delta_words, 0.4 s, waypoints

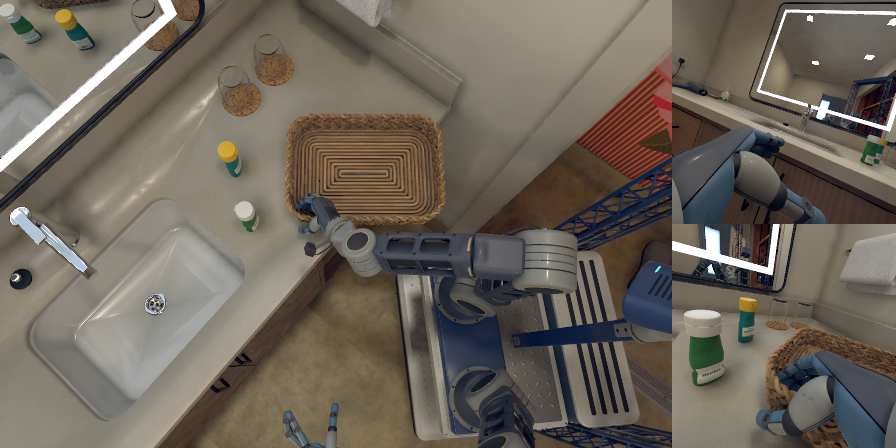R -76 1030 313, -62 78 4, -5 -9 99, 40, tips 13 12 104, 18 65 106, 3 66 106, -10 66 102. L -48 1056 -103, -20 22 95, 95 27 13, 81, tips 13 10 103, 18 -89 104, 3 -89 105, -11 -90 102. Camera 1934, 0 96 28, 100 0 0

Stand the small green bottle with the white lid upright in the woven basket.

R right 3 up 37 near 1 tipaway 0 open 5t500496500i500505500m500505500r500505500 L tipaway 0
